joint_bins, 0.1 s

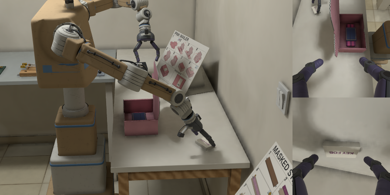R joints 69 27 -106 54 -23 -1 1, 588 -241 38, 50 28 -82, -48 88 1, 99, tips 0 -58 146, 0 58 147. L joints 95 58 -91 115 -61 18 158, 366 201 264, 3 -55 -83, -100 -7 0, 78, tips 0 47 146, 0 -47 147. Torso joints 587. Base. Camera 249 -1847 960, 5 91 -41, 100 -6 -1

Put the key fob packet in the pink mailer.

125 123 128 118 130 132 126 201 128 128 128 128 128 128 128 128 128 128 128 128 128 158 128 128 128 128 128 128 128 128 128 128
